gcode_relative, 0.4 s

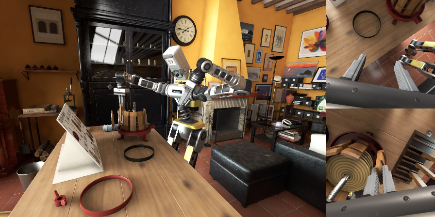R 524 -144 230, 0 0 -100, 31 -95 0, 10. L 404 332 306, 20 -43 -88, -91 -42 0, 62. Base. Camera 998 864 425, -64 -74 -20, -76 65 2

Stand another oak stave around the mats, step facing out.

T1 G91 G1 X-5.3 Y26.4 Z-7.9 A0.0 B0.2 C14.4 S0.0
